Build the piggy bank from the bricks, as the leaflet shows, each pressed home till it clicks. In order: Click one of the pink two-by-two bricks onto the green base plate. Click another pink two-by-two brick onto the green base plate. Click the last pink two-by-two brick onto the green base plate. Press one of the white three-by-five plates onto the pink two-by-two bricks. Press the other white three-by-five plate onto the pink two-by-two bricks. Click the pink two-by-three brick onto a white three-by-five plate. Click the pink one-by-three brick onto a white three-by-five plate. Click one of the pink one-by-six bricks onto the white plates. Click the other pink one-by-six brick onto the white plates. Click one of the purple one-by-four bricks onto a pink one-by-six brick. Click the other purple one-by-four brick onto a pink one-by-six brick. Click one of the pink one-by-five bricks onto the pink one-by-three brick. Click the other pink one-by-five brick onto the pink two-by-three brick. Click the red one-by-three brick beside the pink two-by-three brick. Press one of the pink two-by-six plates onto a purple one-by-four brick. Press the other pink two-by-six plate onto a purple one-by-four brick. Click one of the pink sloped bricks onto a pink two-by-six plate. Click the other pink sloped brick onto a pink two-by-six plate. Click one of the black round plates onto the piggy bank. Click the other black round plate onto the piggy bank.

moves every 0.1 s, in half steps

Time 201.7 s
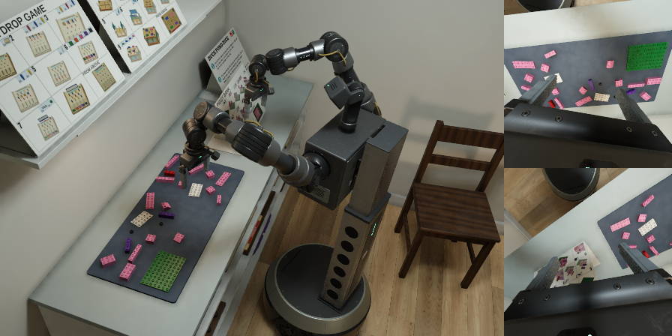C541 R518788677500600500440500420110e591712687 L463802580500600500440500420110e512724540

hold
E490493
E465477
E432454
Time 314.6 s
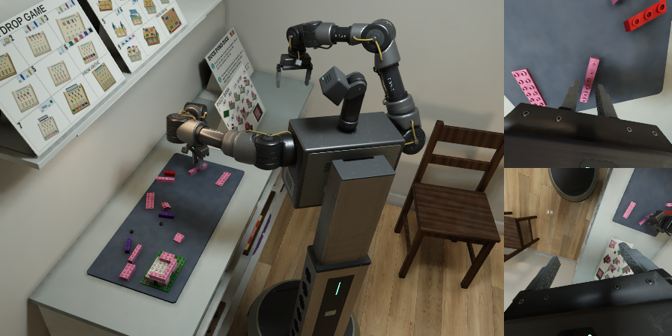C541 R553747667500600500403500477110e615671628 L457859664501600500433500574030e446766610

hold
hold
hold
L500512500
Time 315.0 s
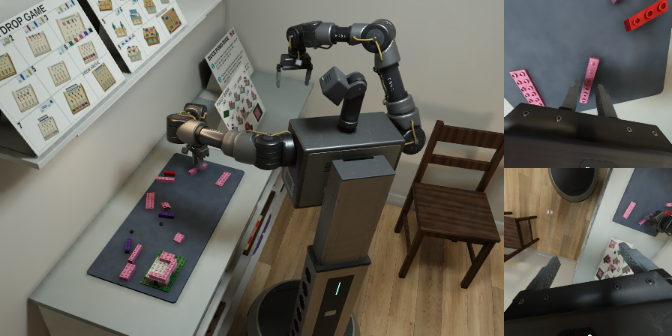C541 R553747667500600500403500477110e615671628 L457860664500600500433500574030e446766610

L500524500500502500500
L500526498
L500520498
L500512500
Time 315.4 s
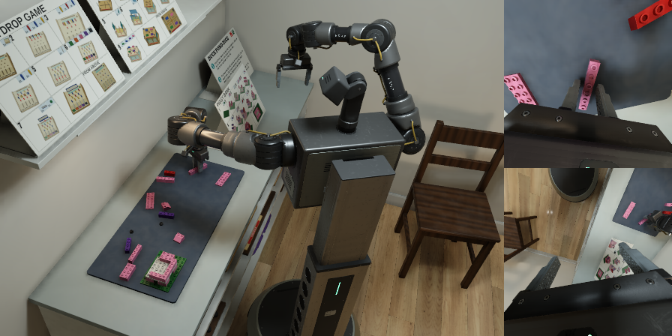C541 R553747667500600500403500477110e615671628 L457865664500600500434500575030e447769610

hold
hold
L500498500500500500470
hold
hold
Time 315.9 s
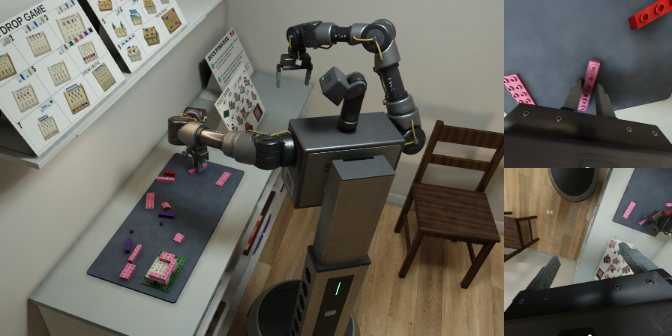C541 R553747667500600500403500477110e615671628 L457865664500600500434500575019e447769611

hold
hold
hold
L502498500
L502486500
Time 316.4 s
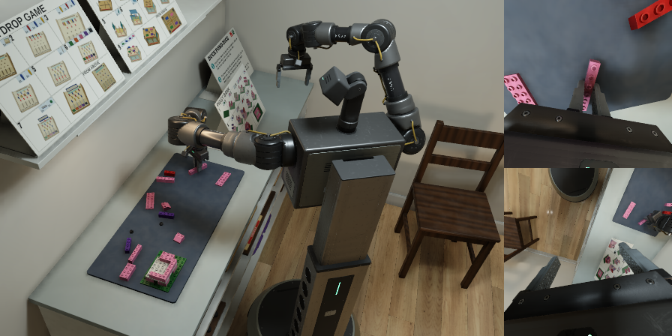C541 R553747667500600500403500477110e615671628 L457864664500600500433500575015e447769611

L500472498
L498460490
L497458476500498500500
L491468460500496500500
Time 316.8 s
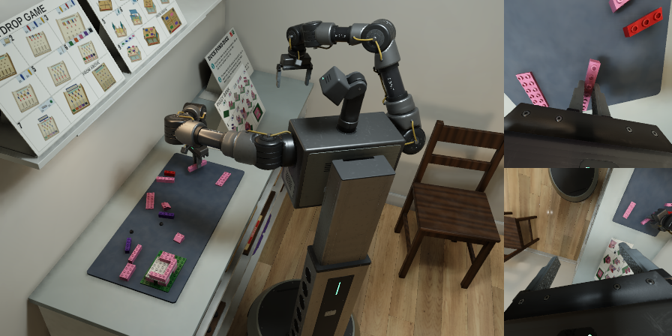C541 R553747667500600500403500477110e615671628 L456857661500600500433500574015e445766607

L488484442500494500500
L485494423500492500500
L483494407500490500500
L482492395498488500500
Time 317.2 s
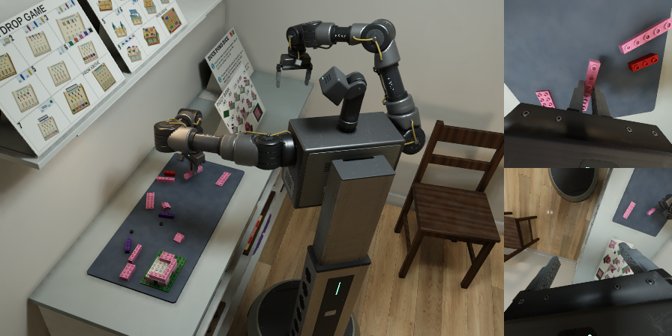C541 R553747667500600500403500477110e615671628 L453855644500600501428499570015e438764593

L480492385498488498500
L480492385500488498500
L478492385500488500500
L478492385500488500500
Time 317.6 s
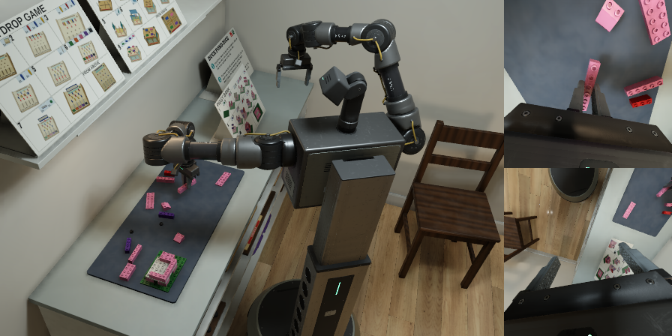C541 R553747667500600500403500477110e615671628 L448853620500600500422499563015e433760570

L480492387498488498500
L478492387498488498500
L478492385500488500500
L478492383500488500500
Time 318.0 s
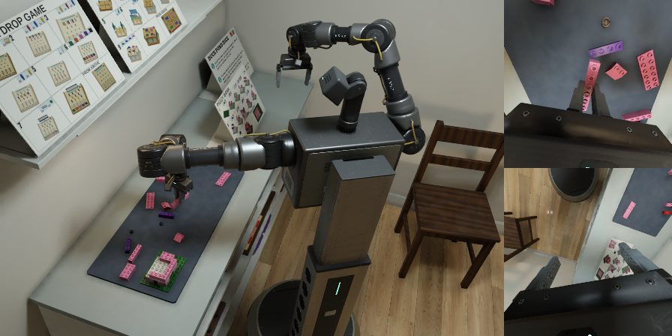C541 R553747667500600500403500477110e615671628 L444852596500600500417500556015e433754547

Re500502500 L480492385500488500500e526468391
L480492385500488500500
L480492387500488500500
L478492385498488500500
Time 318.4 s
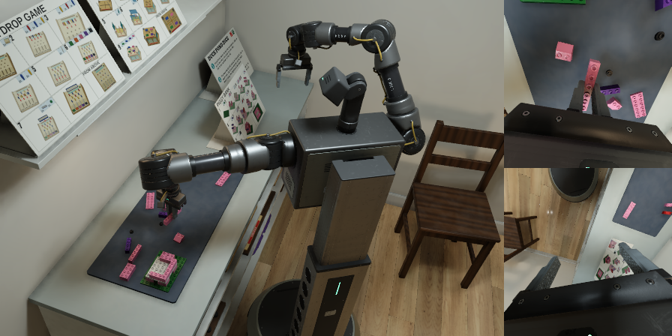C541 R553747667500600500403500477110e615671628 L439850572500600500413500549015e439747525

L478492385500488500500e549468410
L478490387500488500500
L480490387500488500500
L480492387500488500500
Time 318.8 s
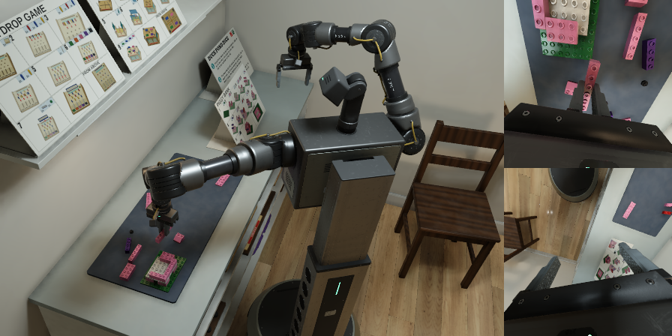C541 R553747667500600500403500477110e615671628 L435848549500600500409500541015e450739507

L480492387500488500500e554476438
L480492395500490500500e552480444
L481494405500490500500e541486459
L485500421500492502500e533492469
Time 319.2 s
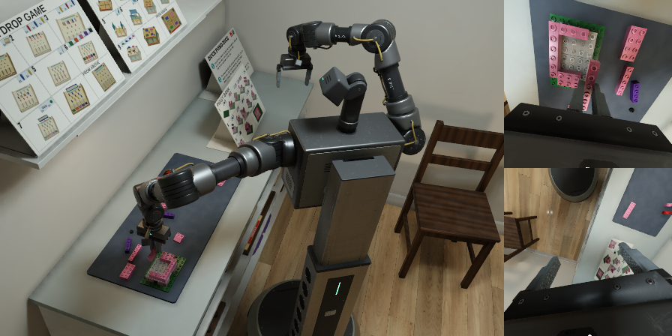C541 R553747667500600500403500477110e615671628 L431847527500600500406500534015e461735496

L488506440498494502500e521498481
L491520460498496500500e506514490
L495534476e498524496
L498536490500498500500e492522504
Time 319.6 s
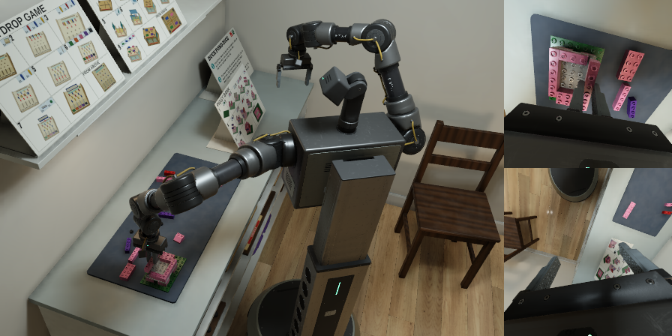C541 R553747667500600500403500477110e615671628 L429852519500600500405501531015e463737493

L500526498e492516506
L500512500
L500504500
L502500500
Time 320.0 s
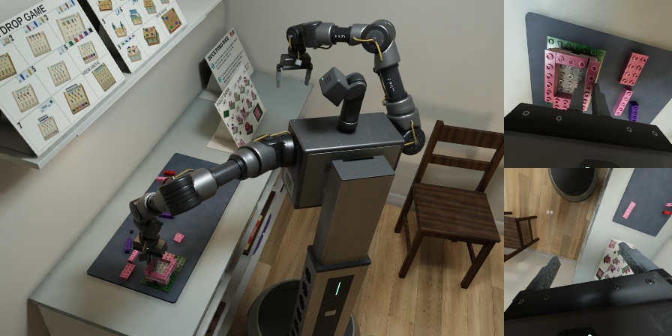C541 R553747667500600500403500477110e615671628 L429855519500600500405500531015e462739494

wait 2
L500500500
hold
L502500500
L504502500
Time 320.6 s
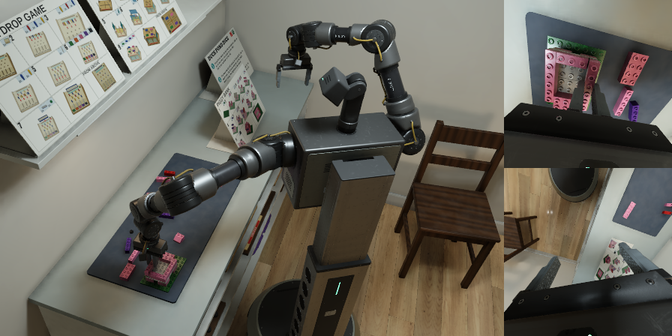C541 R553747667500600500403500477110e615671628 L429855519500600500405500531015e462739494

hold
L502502500
L502502500
L500504500
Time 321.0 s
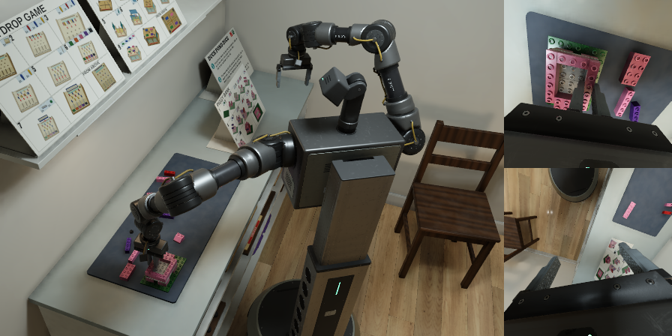C541 R553747667500600500403500477110e615671628 L430856519500600500405500531015e462740494

L500506500
L500510500
L500514500
L500518500
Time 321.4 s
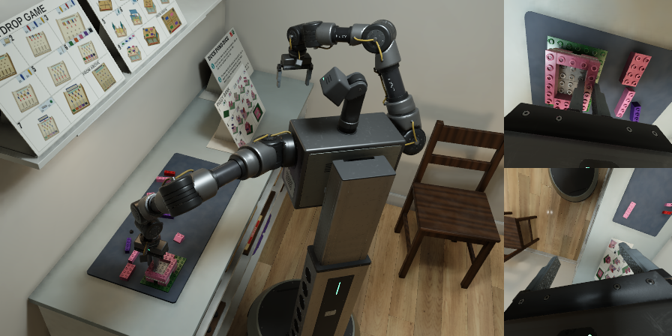C541 R554747667500600500403500477110e615671628 L430856519500600500405500531015e462740494

L500520500
hold
hold
hold
L500508500
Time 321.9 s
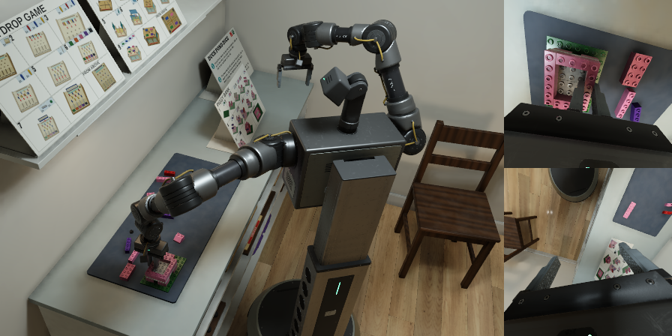C541 R554747667500600500403500477110e615671628 L430857519500600500405500531015e461741494

L500502500500500500510
L500502500500500500509
hold
L502498500
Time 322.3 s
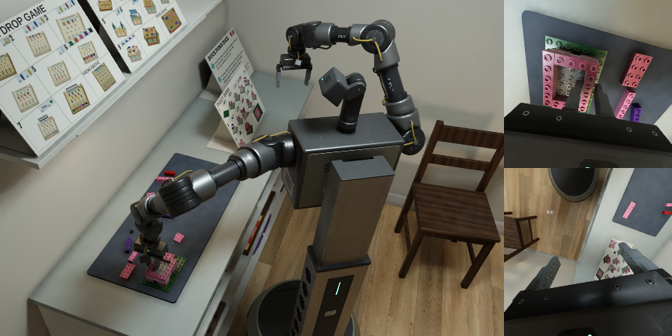C541 R553747667500600500403500477110e615672628 L430857519500600500405500531024e462741494

L502494500
L502486500
L500478500
L494466504500498498500
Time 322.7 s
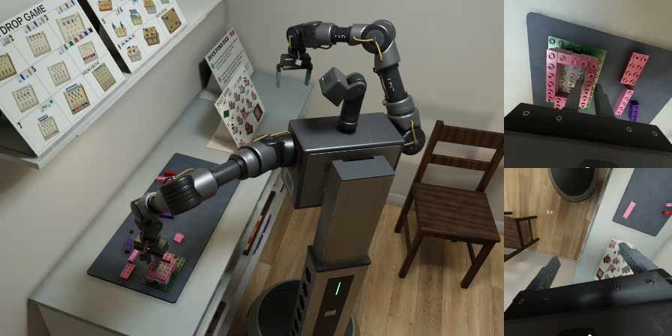C541 R553747667500600500403500477110e615671628 L430854519500600500405500531024e462739494

L488462512500496498500
L479476523500492500500
L469496533500488500503
L452510546500482500500
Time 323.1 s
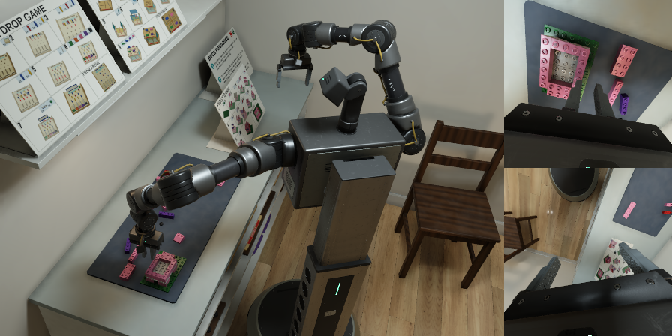C541 R553747667500600500403500477110e615671628 L424850525500600500403500524024e460737496

L440516554500478500505
L434518564500476500500e450540552
L432518566500474500500
L436516564500474502500
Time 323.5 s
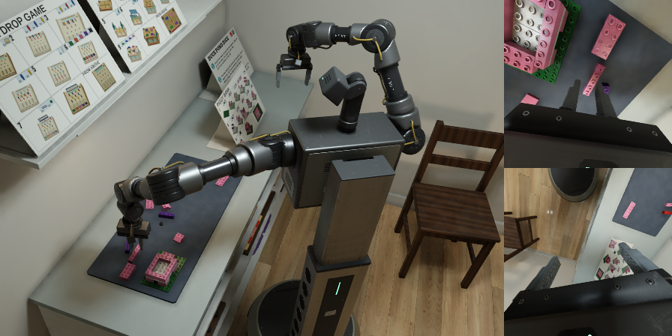C541 R553747667500600500403500477110e615671628 L410854538501600500400501506029e450744507

L444516554500478502500
L454514544500484502500
L465514533500488500500
L479516519500492500500
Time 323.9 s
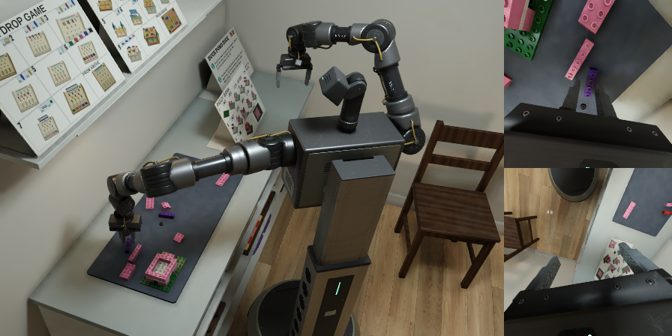C541 R553747667500600500403500477110e615671628 L401857546501600500400501495029e442748519

L490516510
L496512504500498502500
L500506500
L500502500
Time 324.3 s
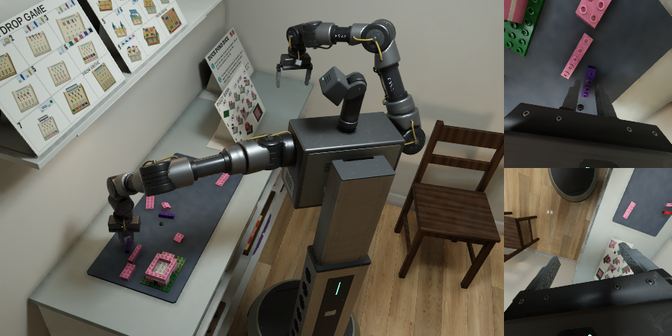C541 R553747667500600500403500477110e615671628 L401859547500600500400500493029e441750522

hold
hold
L502500500
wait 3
L500512500
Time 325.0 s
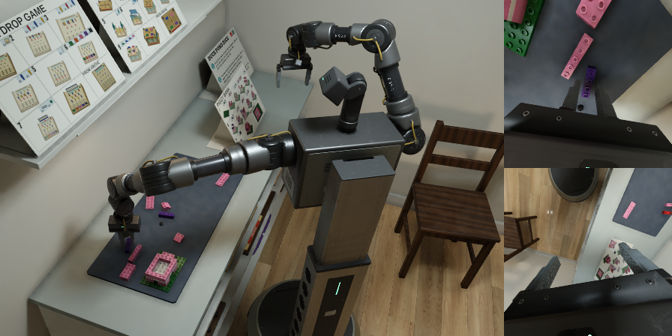C541 R553747667500600500403500477110e615671628 L401860547500600500400500493029e441750522

L500524500
L500526500
L502520500
hold
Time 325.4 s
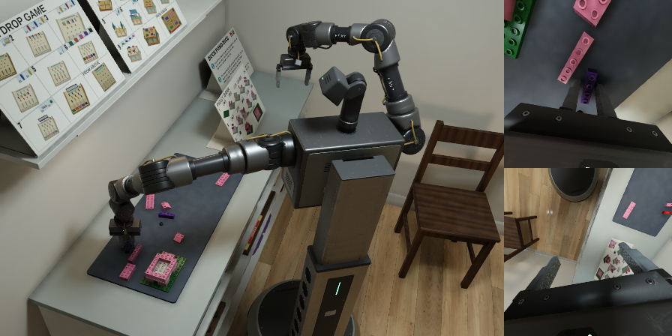C541 R553747667500600500403500477110e615671628 L401865547500600500400500493029e440751524

L500502500
hold
L500500500500500500471
hold
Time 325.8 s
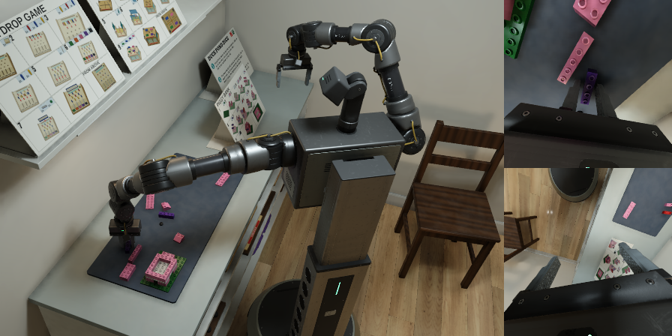C541 R553747667500600500403500477110e615671628 L400865547500600500400500493029e440751525

hold
hold
L502498500
hold
L502492500
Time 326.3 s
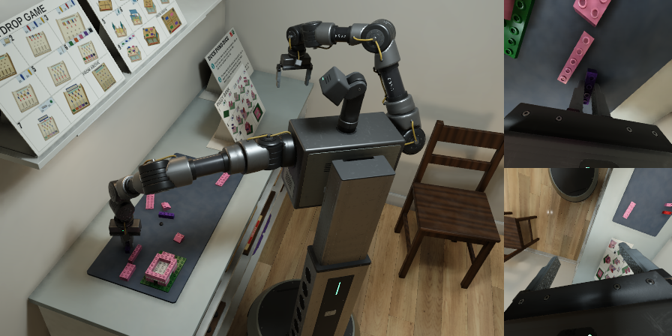C541 R553747667500600500403500477110e615671628 L401865547500600500400500493015e440751525

L500482500
L504468496
L512456492500502500500
L523458485500506500500
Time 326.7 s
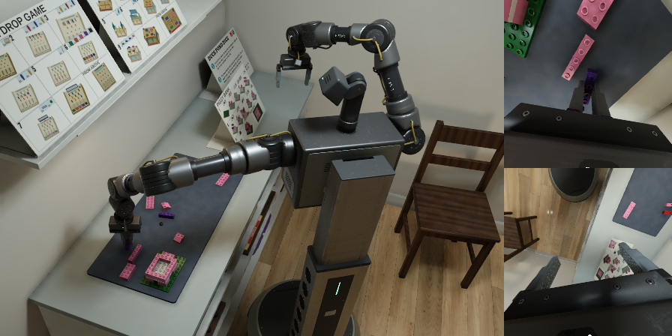C541 R553747667500600500403500477110e615671628 L401859546500600500400500494015e442749520

L535470475500510498500e526488451
L549480464500512498500e532488447
L562482454500514500500
L574480445500518500500
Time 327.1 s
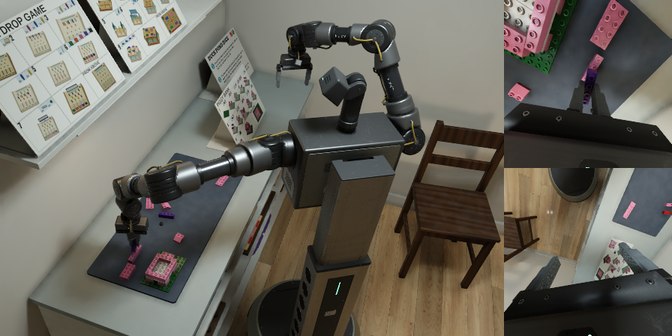C541 R553747667500600500403500477110e615671628 L411853539500600500400500502015e448745509

L584478439500520500500
L588476435500522498500
L588476437500522498500
L584478439500520500500e570468438
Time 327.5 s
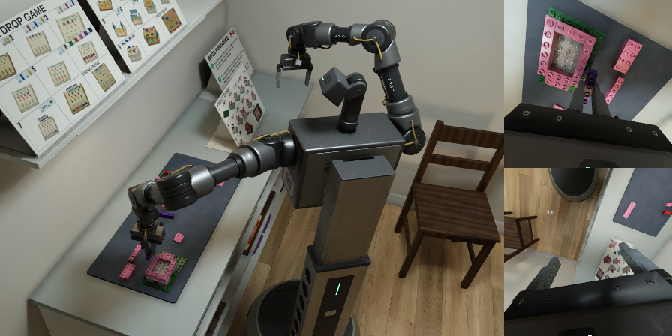C541 R553747667500600500403500477110e615671628 L429849526500600500402500517015e461737495

L576482445502518500500
L562488454500516498500
L549494464500512498500
L535504475500508500500
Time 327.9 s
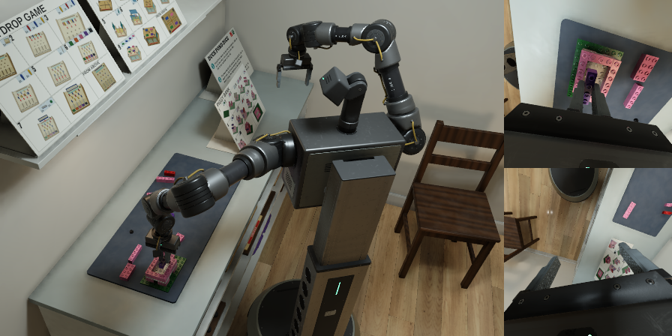C541 R553747667500600500403500477110e615671628 L442846517500600500404500529015e473732486

L521516485500506500500
L510520492
L504518496
L502512500
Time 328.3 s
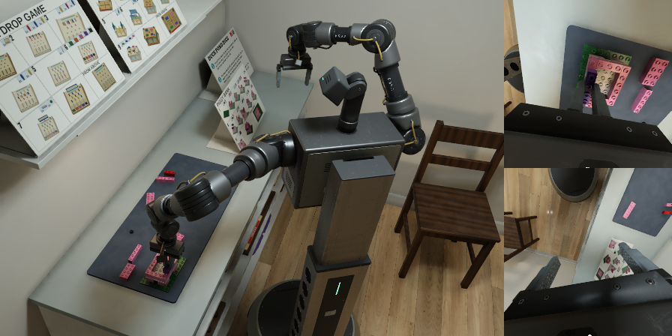C541 R553747667500600500403500477110e615671628 L445849514500600500405500531015e474734485

hold
L500500500
hold
hold
L500502500
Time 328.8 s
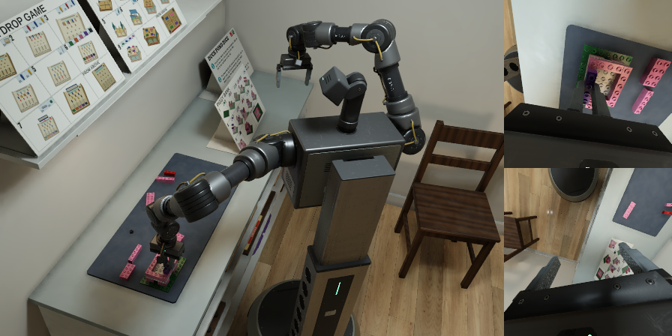C541 R553747667500600500403500477110e615671628 L445850514500600500405500531015e474735485

L500504500
L500506500
L500506500
L500508500
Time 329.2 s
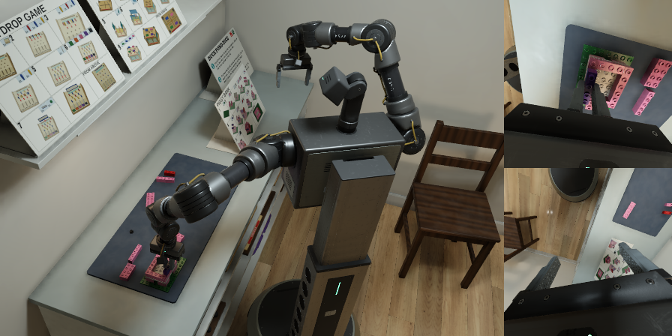C541 R553747667500600500403500477110e615671628 L445851514500600500405500531015e474735485

L500512500
L500516500
L500520500
hold
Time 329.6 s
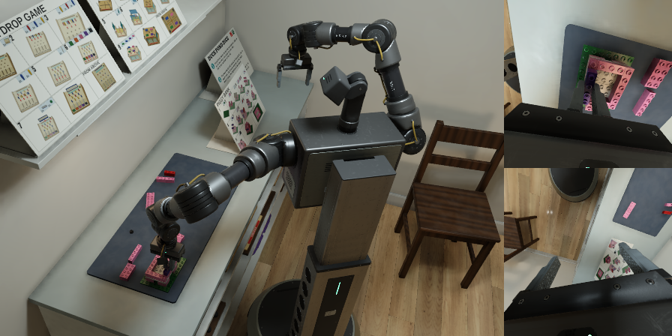C541 R554747667500600500403500477110e615671628 L445852514500600500405500531015e473736485

hold
hold
L500508500
L500502500500500498510
L500500500500500498509
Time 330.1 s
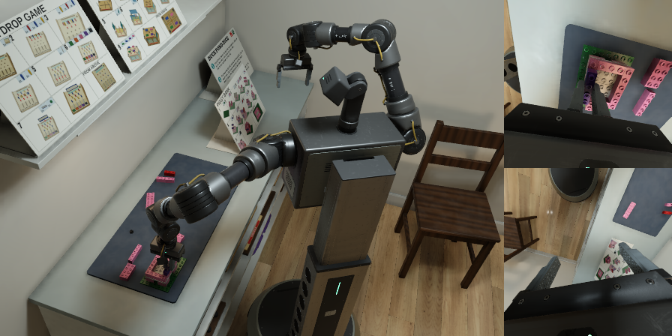C541 R553747667500600500403500477110e615671628 L445852514500600500405500531015e473736485

L500500500500500500500
hold
L502498500
L502488500
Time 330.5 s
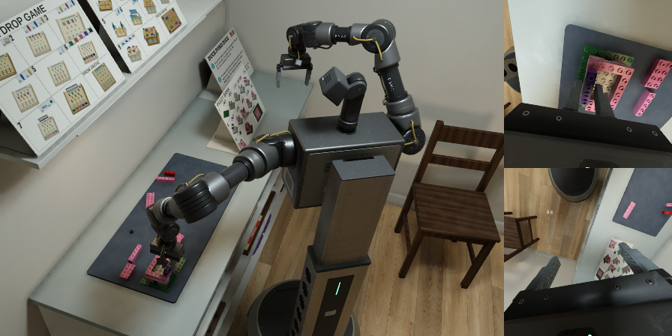C541 R553747667500600500403500477110e615671628 L445852514500600500405500531024e473736485

L500476502
L498464508e508478500
L497462518500498500510
L495476532
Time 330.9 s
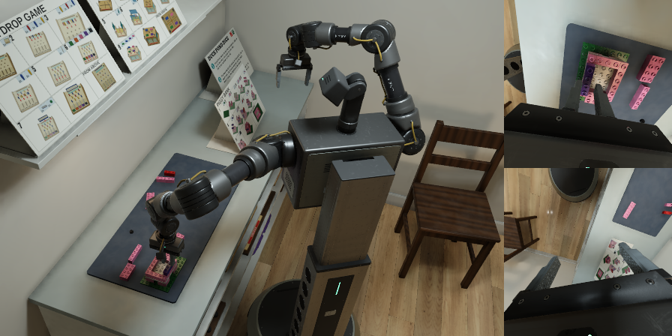C541 R553747667500600500403500477110e615672628 L445846516500600500405500531024e475732485

L492494548500496500530
L488508568500494500500
L485514582500494500527
L483518593500494500500e434532550
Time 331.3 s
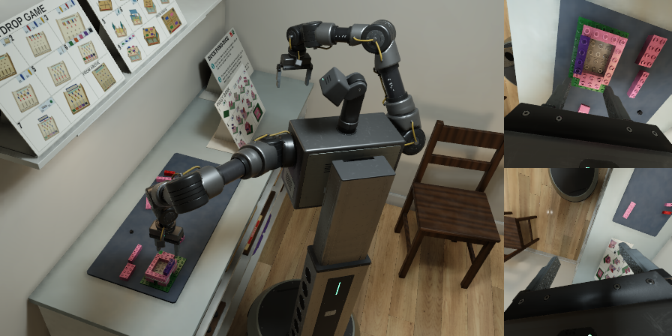C541 R553747667500600500403500477110e615671628 L442846529500600500404500527067e466733492

L482518601500492500510e430536560
L480516605500492500500e430536570
L480518607500492500500e431536578
L480518607500492500500e437538580
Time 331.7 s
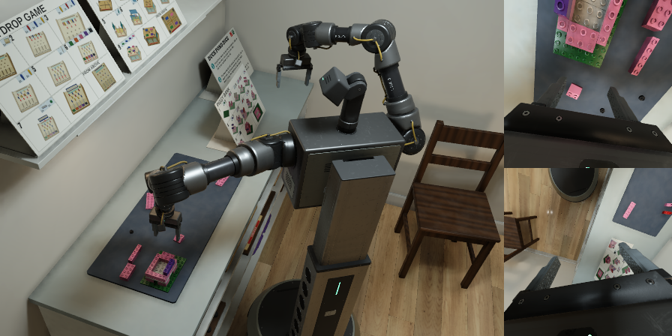C541 R553747667500600500403500477110e615671628 L438850550500600500402500522077e451741506

L482518607500492500500
L482516605502492500500
L482518601500492500500
L485516594500492500500
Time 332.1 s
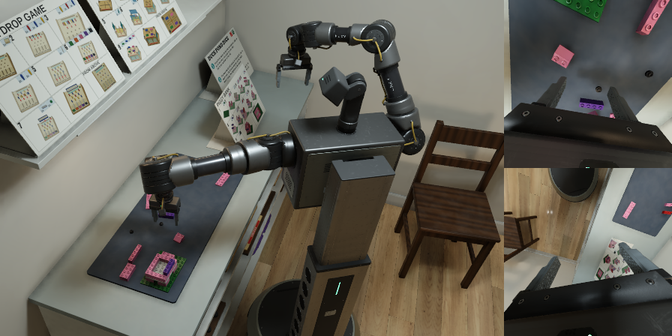C541 R553747667500600500403500477110e615671628 L434854572500600500401500516077e440748524

L487514584500492500500
L488512566
L490512548500496500500
L495514530
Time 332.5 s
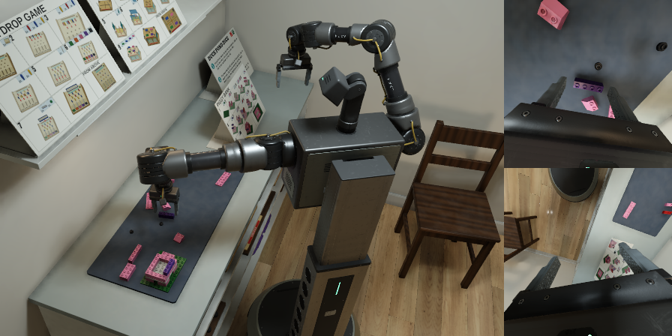C541 R553747667500600500403500477110e615671628 L432857587501600500401501511077e435752537

L497516516
L500512506
L500508502
hold
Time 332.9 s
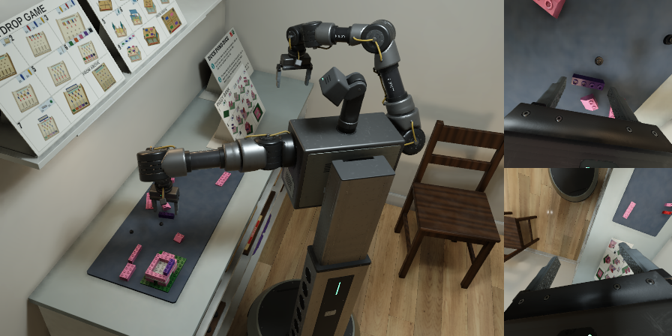C541 R553747667500600500403500477110e615671628 L431859589501600500401501511077e434753541

hold
hold
hold
L500512500
L500524500
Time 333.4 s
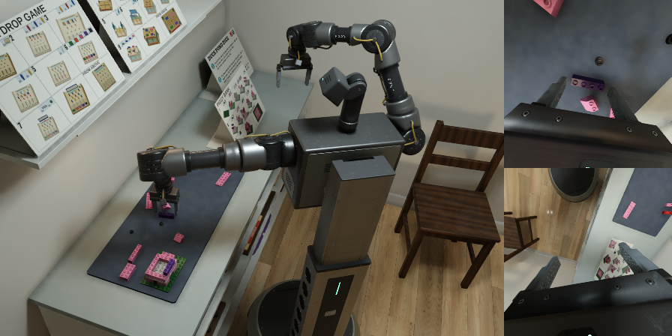C541 R553747667500600500403500477110e615671628 L431861589501600500401501511077e434753541

L500526500
L500520500
hold
hold
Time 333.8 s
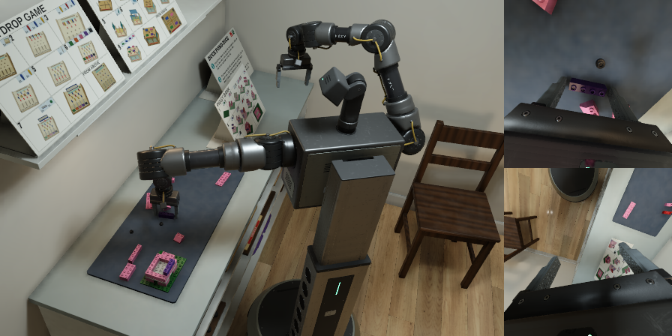C541 R553747667500600500403500477110e615671628 L431865589501600500401501511077e434755543

hold
L500500500500500502460
L500500500500500502460
L500500500500500500460
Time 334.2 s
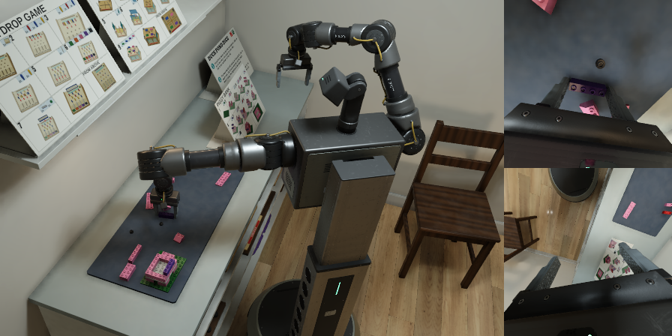C541 R553747667500600500403500477110e615671628 L431865589500600500401500511063e434755543

L500500500500500500460
L500500500500500500490
L502498500500500500490
L502492500500500500490
L500480500
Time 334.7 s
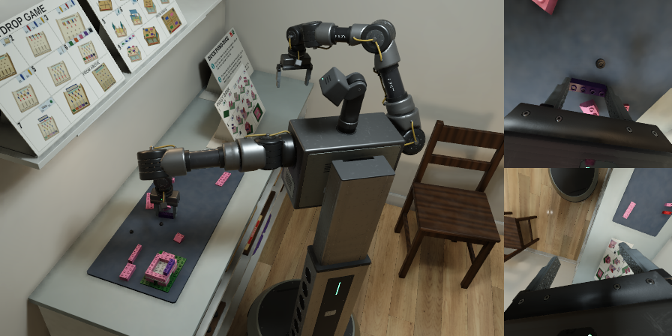C541 R553747667500600500403500477110e615671628 L431864589500600500401500511063e434754543

L500466496500498500500
L500456490500494500500
L501462482500488500500
L499476470500482500500
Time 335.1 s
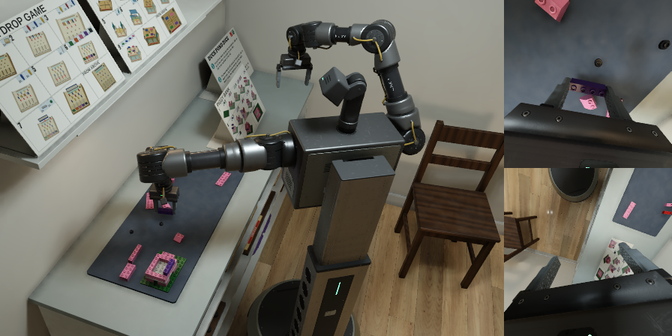C541 R553747667500600500403500477110e615671628 L431857587500600500400500507063e435752537

L500488456500476500500
L500492444500470500500e516488447
L500492436500464500500e520492439
L498490430500462500500e526486437
